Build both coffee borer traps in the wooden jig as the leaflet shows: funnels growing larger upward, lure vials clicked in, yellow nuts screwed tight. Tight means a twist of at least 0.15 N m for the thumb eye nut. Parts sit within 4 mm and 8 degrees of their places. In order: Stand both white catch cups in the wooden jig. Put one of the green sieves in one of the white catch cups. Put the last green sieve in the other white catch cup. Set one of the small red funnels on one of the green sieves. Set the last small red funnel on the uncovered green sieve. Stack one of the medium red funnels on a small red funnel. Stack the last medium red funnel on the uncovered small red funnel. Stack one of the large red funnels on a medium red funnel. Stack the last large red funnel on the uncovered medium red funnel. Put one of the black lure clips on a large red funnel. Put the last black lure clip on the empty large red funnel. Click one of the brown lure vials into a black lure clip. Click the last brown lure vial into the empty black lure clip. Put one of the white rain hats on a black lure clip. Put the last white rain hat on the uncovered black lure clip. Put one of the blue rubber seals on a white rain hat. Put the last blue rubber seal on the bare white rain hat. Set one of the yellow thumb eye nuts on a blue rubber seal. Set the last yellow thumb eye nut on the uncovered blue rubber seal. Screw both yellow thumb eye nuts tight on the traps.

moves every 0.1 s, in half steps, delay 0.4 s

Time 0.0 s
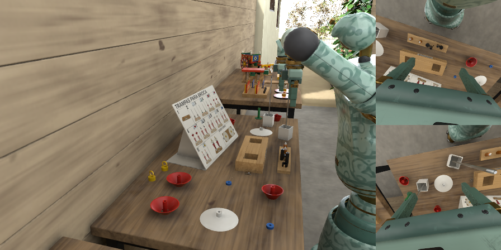C519 R622586643500600501475501403110e687559658 L604577538500600499476500403110e582516470

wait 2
L499500504502498501500
L497500512506496502500
L495500519510496503500
R502498499 L493500525513494506500e503496503
L490500535517492507500e506492502
L486498542523492508500e506492502
L484494549527492508500e504494499
L482490557531492509500e504494501
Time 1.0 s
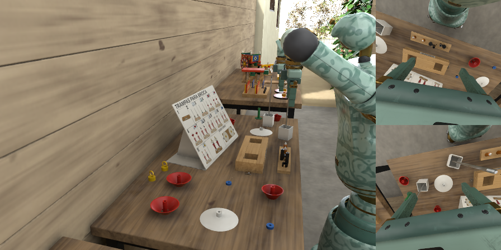C519 R622586643500600501475501403110e687559658 L602577542498600505479505402110e582517470

L481486565535492510500e504494501
L482480572541494510500e504494501
L484472577545498511500e504494499
L488464580547502511500e506492502
L494456581549508510500e507492504
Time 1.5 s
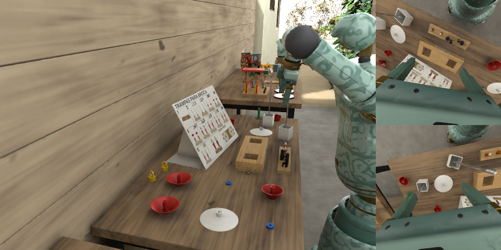C519 R623586643500600501475501403110e688559658 L598576556490595528486527405110e583515471

L504446582552514508500e507492504
L515438579552522508500e508492502
L529434573551528510500e507492504
L545434563549536510500e508490502
L563436549545544509500e508490502
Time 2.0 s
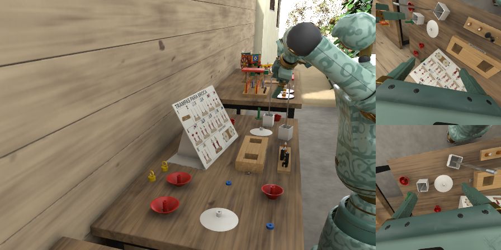C519 R623586643500600501475501403110e688559658 L596566577485575565479562424110e585513473

L580444533540552507500e508492502
L594458514533558507500e507492504
L604472494524564509500
L610492471514570510500e507494506
L607506452506574510500e507496506
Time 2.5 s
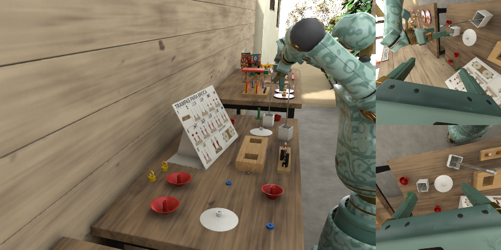C519 R623586643500600501475501403110e687559658 L609551592508542590455583466110e588510474

L600520435499574512500e506496508
L586526423492572514500e504498509
L570528416487570517500e499502510
L546526418484564520500e496508513
L524524424483558524500e492512512
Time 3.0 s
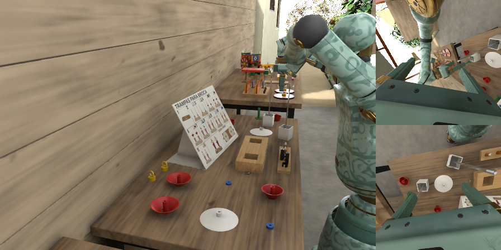C519 R622586643500600501475501403110e687559658 L635549584557535574441580508110e590508476

L502528428479552529500e490516514
L482530432478544533500e490516514
L463532440475534537500e490514512
L449532446472526540500e492514514
L438528453471518542500e492514514
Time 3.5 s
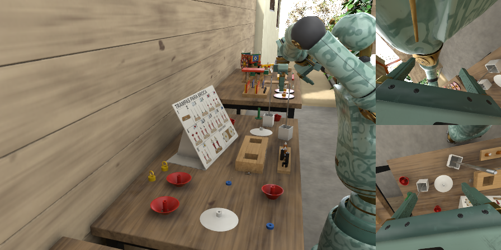C519 R623586643500600501475501403110e687559658 L645556563578555530437571532110e588510478

L430522461471510542500e492514512
L426516467473502542500e492514512
L425510472473496542500e493514510
L426504477476490539500e494512513
L431498480477486537500e495512511
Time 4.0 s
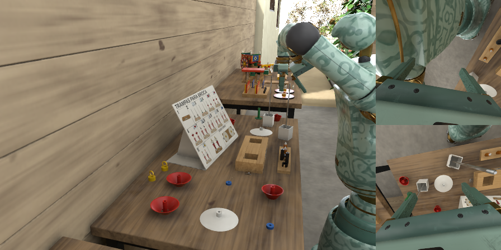C519 R623586643500600501475501403110e688559658 L631563550557582499422554531110e586514480

L436494484480482534500e496510507
L441492487482478532500e496510507
L447490489485476529500e496508505
L453490489488476526500e496508505
L461488491490478522500e496508505
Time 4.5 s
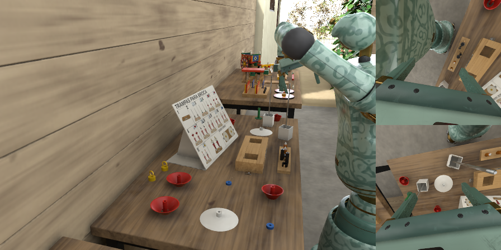C519 R623586643500600501475501403110e688559658 L612564545528595484406530514110e584517482

L467488491491478518500e496508505
L473488492494480515500e497506503
L479492494496482513500e498504501
L485494496497486512500e499502502
L488494497498490508500e499502502
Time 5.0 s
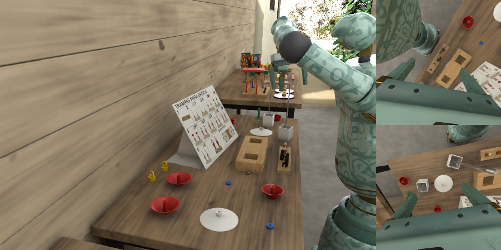C519 R623586643500600501475501403110e688559658 L600561542511597478401509492110e583520484

L492496498498492506500e499502502
L496496499e500500500
Le499502502
hold
L500500500
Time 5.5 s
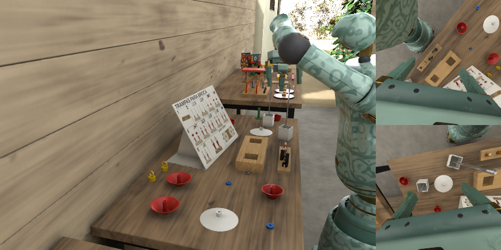C519 R623586643500600501475501403110e688559658 L596560541505597477402500479110e582521484

hold
hold
R499500498
R497500497499502502500
R493500494497502503500
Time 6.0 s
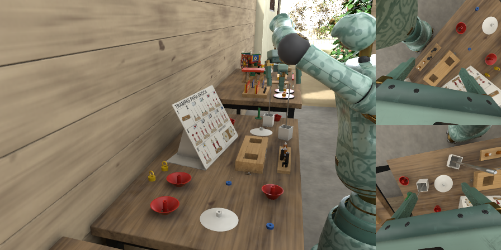C519 R623586643500600501475501403110e687559658 L596560541505597477402500479110e582521484

R488502490495504505500
R483502487494506507500
R478502483493506509500
R474502480493506510500
R469504477490508512500
R462502475487508515500
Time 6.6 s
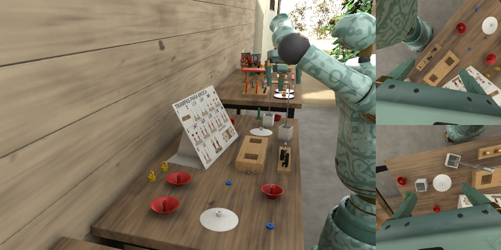C519 R620587642497600498473497404110e686560659 L596560541505597477402500479110e582521484

R454500472486508519500e491504502
R448498471486510521500e491502502
R442494469487510525500
R435492467486510527500
R428486467485508531500
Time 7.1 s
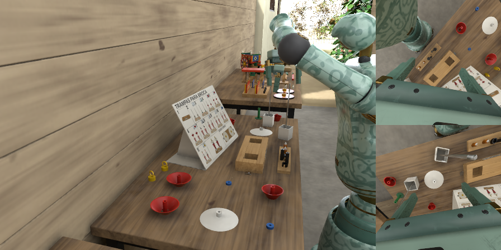C519 R612588636486599490468486406110e683562659 L596560541505597477402500479110e582521484

R422480467484508535500e487506501
R416472466483506539500e489502501
R412464465483504545500
R410456464484504548500
R410446464485502552500e480512498
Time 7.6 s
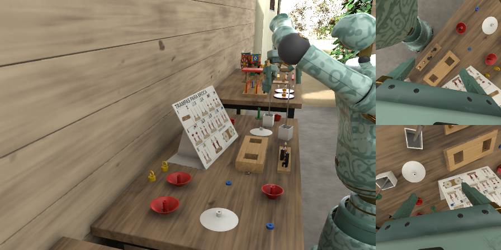C519 R595586629463591480466467412110e678565659 L596560541505597477402500479110e582521484

R413432463486500556500e480508498
R420420461486498558500e480508498
R427412458487496561500e474510497
R435402457488492565500e476510497
R449394452490490570500e476510497
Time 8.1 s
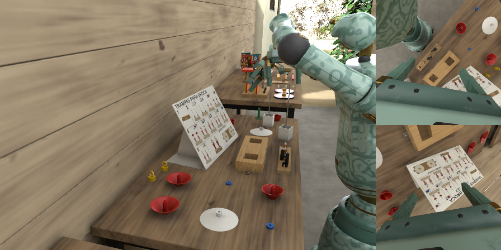C519 R572575619430565470482444419110e672568659 L596560541505597477402500479110e582521484

R461390454498490574500e471510494
R476392454511488578500e471510494
R491400452523488581500e471508494
R508412442529486581500e471508494
R529426427533482582500e469506493
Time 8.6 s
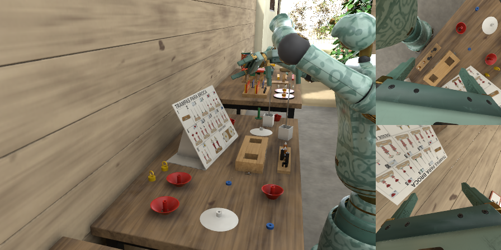C519 R555551608410516460522438425110e664571658 L596560541505597477402500479110e582521484

R549438414535478581500e469506491
R561456411540476578500e469504491
R564472421547480576500
R557490437554488574500
R553506446557492570500e486482498
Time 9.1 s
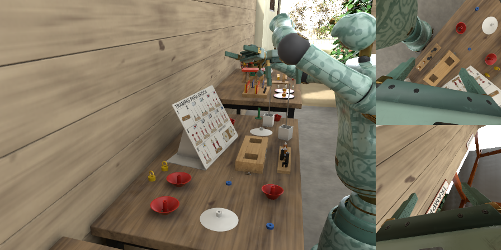C519 R557529593424465445562487423110e657572656 L596560541505597477402500479110e582521484

R548524449562492566500e488484499
R542544454565492562500e485484496
R534560460567490557500e490480499
R525572470567488550500e490478499
R521580479568486546500e485478496
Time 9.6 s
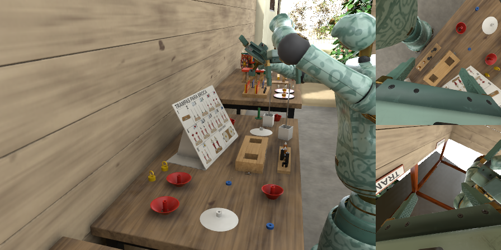C519 R571525575460460417556561444110e652569655 L596560541505597477402500479110e582521484

R521580485570482541500e483476495
R523578492570478530500e476472491
R518574503571478522500e474468490
R510572517570482518500e474466488
R501564532568488515500e478466490
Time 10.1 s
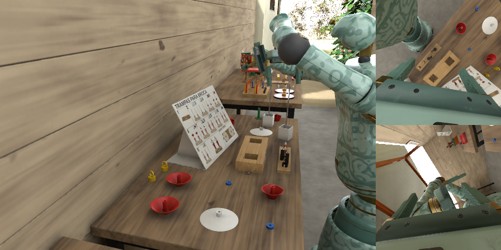C519 R578543567480502402519598498110e648564654 L596560541505597477402500479110e582521484

R496556545568492511500e477464487
R489544553564498508500e479466488
R486532558561502505500e479464486
R484522562557506504500e483466487
R484512562553510503500e487466488
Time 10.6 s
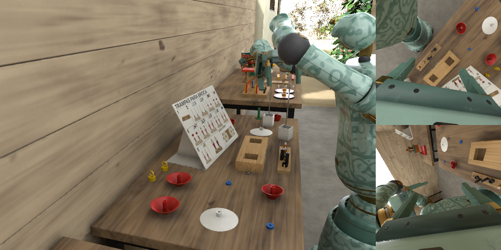C519 R581562571490557418498582557110e642556651 L596560541505597477402500479110e582521484

R485502560547512503500e489468488
R486494556543514502500e489472488
R489488555539518503500e491474489
R493484548535518502500e493474490
R494482542529516502500e494474490
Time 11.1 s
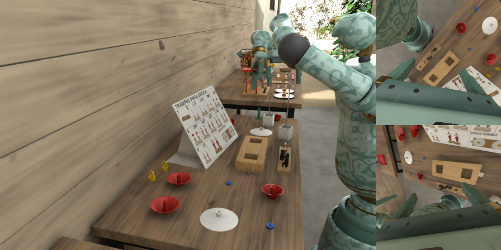C519 R577568587485589457500544590110e639548648 L596560541505597477402500479110e582521484

R493480538524516503500e493480490
R495480532522516502500e496482493
R499482527518514501500e494484490
R498484520516512502500e498486493
R499484516512510503500e499488496
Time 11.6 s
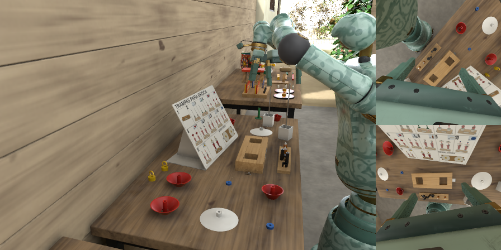C519 R574565600479597488513515598110e637542646 L596560541505597477402500479110e582521484

R501486513508508502500e497490495
R500490508506506502500e497496497
R501496504504504501500e499496498
hold
R502498501
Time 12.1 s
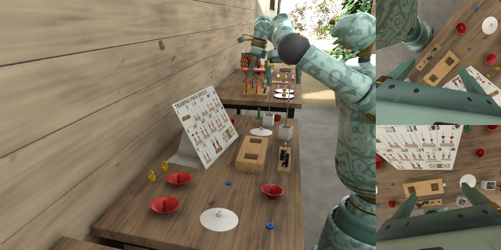C519 R574561606477597504525502597110e636539645 L596560541505597477402500479110e582521484

hold
hold
hold
hold
hold
R502498499
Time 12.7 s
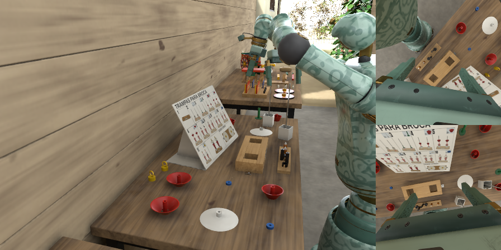C519 R574560607477597506527500596110e636538644 L596560541505597477402500479110e582521484

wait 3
B500498497
B498491486
B496481471
B494471455
B492462442
B490456433
B490454429
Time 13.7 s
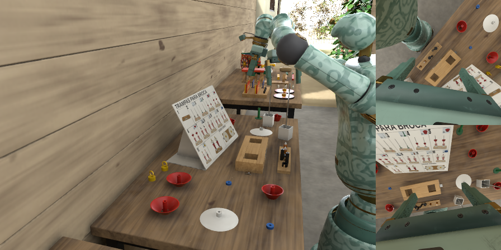C519 R579560614477597508531500595110e643538650 L598560548504597477401500483110e583521492

B490454429
B490457433
B491462442
B494470455
B496480470
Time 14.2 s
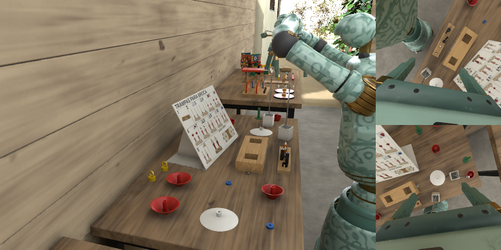C519 R617560657479597512552500585110e687538676 L620560588498597476400500507110e591521537

B498491486
hold
hold
hold
hold
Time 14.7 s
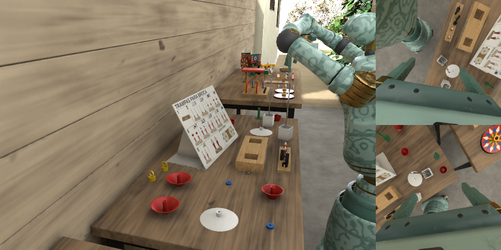C519 R644560678481597515564501577110e716538686 L638560609495597476402500521110e602521562

hold
hold
R483502495500490500460 L497504503500516500500
R462508489500478500460 L493508509500534500460
R438514484500464500460 L486512513500552500460
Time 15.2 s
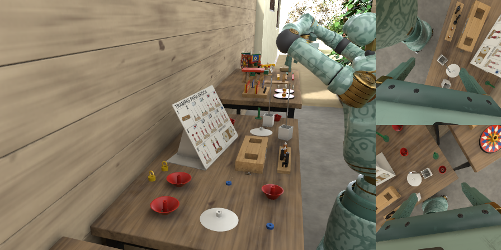C519 R644560677481597515564500577110e716538686 L637560609495597477402500521110e602521562

R423518480500454500474 L481516515499564502460
R417518478500452500500 L476518518499570502474
R421518480499454502500 L476518520499570502500
R436514484501462502500 L473512523499570502500
R455510489501472502500 L473508523502566501500
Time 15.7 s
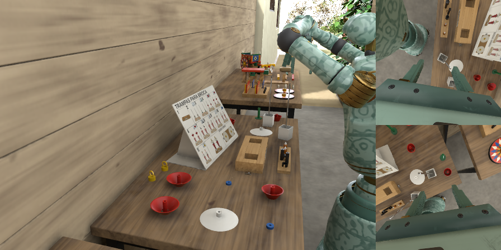C519 R632562675479597510544500590044e707539685 L635562611488597479415500552052e603519562

R477504493 L478504521502554501500
L485502515502540501500
L493500509500522500500
R502498501500498500500 L499498502500508500500
hold
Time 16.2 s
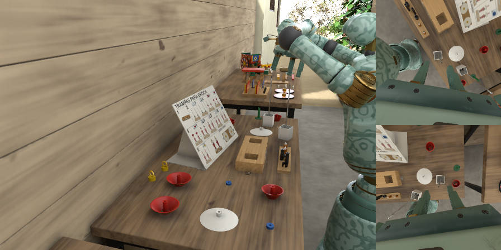C519 R617566671476597504516500599044e696540681 L628566617478597490458500591044e603518561

R501498498500500500500
hold
hold
hold
hold
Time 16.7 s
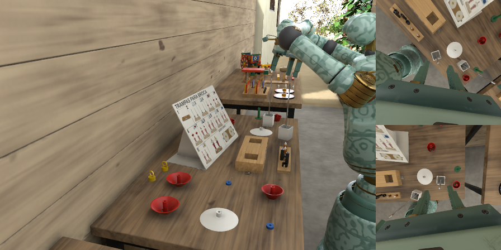C519 R617566671476597504516500599044e696540681 L627566618477597492468500595044e603518560

hold
R502498501 L502498499
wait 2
R502500501
hold
R502502499500500500491 L500502500500500500491
R501520496 L500520500
R501540496500500500488 L501542498500500500495
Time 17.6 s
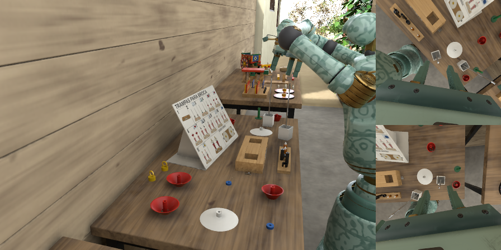C519 R617566671476597504516500599044e696540681 L627566618477597492468500595044e603518560

R500554500 L500554500
R500554500 L498556499
R499550498 L499550498
R499544498 L499542498
R498536499 L499536498
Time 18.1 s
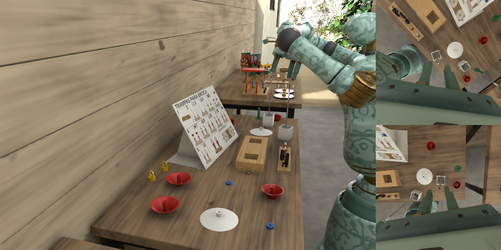C519 R617572671476597504516500599030e697545682 L627572618477597492468500595029e600522562

R500528500 L499528498
R501514498 L501516498
R501504498
hold
R500500500500500500470 L500498500502500501470
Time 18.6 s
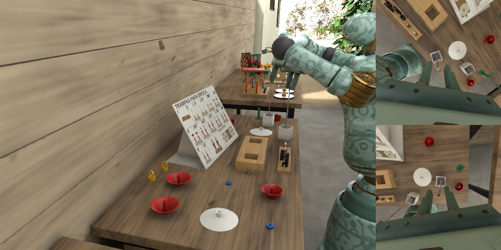C519 R617584671476597504516500599030e697551684 L626584618477597492468500595029e597529563

hold
R501498498
hold
hold
L502498499500500500500
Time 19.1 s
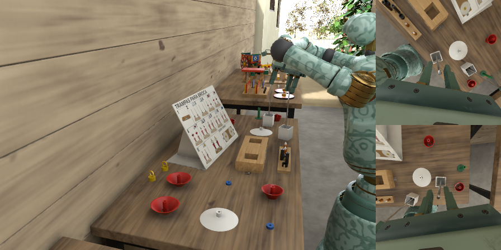C519 R617585671476597504516500599005e697552684 L626585618477597493468500595005e597529563

hold
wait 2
R502472501 L500478500
R502444501 L499458498500502500500
R502412499 L489454487500508500500
R501398496 L475462472500518500500
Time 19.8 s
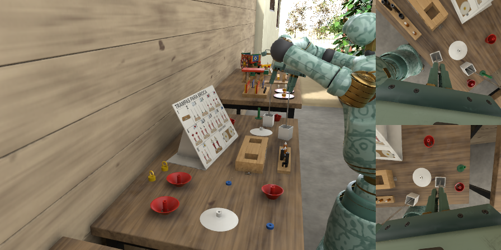C519 R617585671476597504516500599005e697552684 L626585618477597492468500595005e597529563

R499404498 L454456456500532500500
R499428498 L441442444500544500500e464474415
R500460500 L441432437500548500500
L449432438499548502500
L463444446499540502500
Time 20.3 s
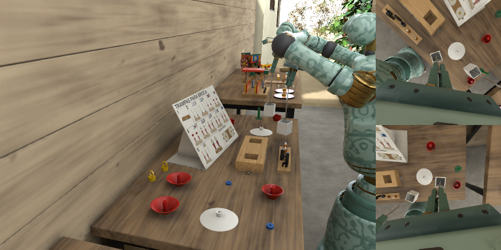C519 R617564671476597504516500599005e695538680 L621575613477597495480500598005e595523555

L477462456499528502500
L488480476500516500500
L496494491
hold
hold
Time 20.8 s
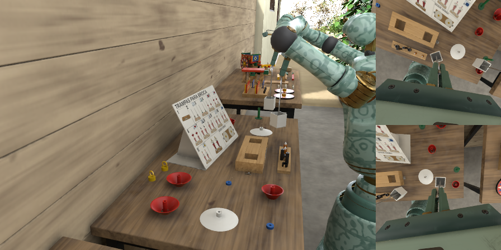C519 R617560671476597504516500599005e695535679 L609560599476597505518500598005e589517533

R502498499
B502498503
B505496509
B508493516
B512491522
B515489528
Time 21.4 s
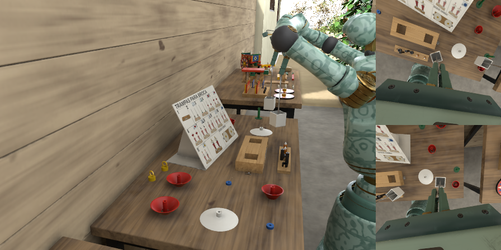C519 R617560671476597504516500599005e694535679 L609560597477597505520500598005e589517531

L500498500 B518487533
B520486537
B522485540
B522484542
B522483542
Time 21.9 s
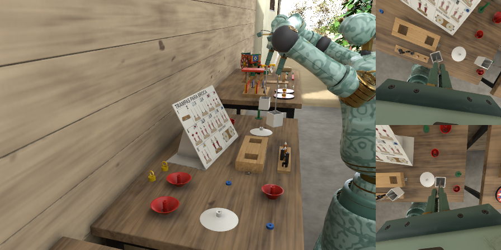C519 R606560671476597502509500600005e681535685 L603560597476597503513500599005e588517529

B522484541
B521485538
B519486535
B517488531
B514490526
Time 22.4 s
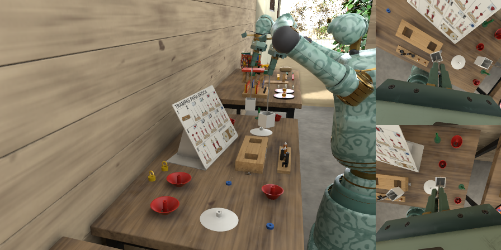C519 R585560668476597498494500600005e657535693 L593560594476597500498500600005e588517524

B511492520
B507494514
hold
hold
hold
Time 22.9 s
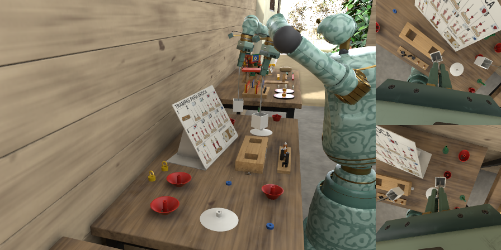C519 R568560663476597496483500598005e639535696 L585560591476597497487500599005e588517521

hold
hold
R508500473499484502500 L494498486500510500500
R514502442499468504500 L484498468501520498500
R522506408499452504500 L475500447501532496500
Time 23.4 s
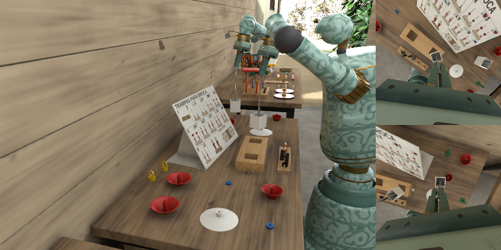C519 R566560662476597495481500598005e637535696 L584560590476597497485500599005e589517521

R527508389499442502500 L471502434499540496500
R533512378498438501500 L470504423499546498500
R535512377498438501500 L471504419498548499500
R533514378498438499500 L474506416500548500500
R533514378501438498500 L474508416500550500500
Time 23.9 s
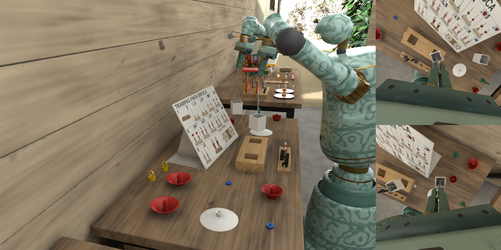C519 R569561649476596489457500590005e634537694 L580560583478598501502499600005e589520509

R531512378501438498500 L477512414499548502500
R529512377502440499500 L480514415499548502500
R522510377502442499500e459502409 L483514420501544502500
R517506382502444501500 L485514427501540502500
R510502405500454500500 L489514445501530504500
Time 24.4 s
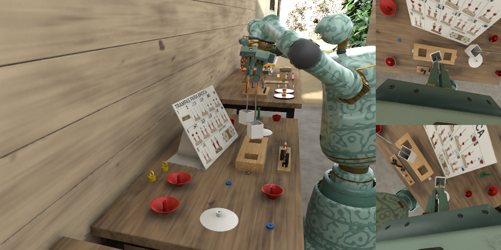C519 R577565617486597478415500553005e624538681 L573562562482598510545499589005e596529486

R504500435500468500500 L494510463501522502500
R501498467499484502500 L499504483
R499498489499494502500
hold
hold
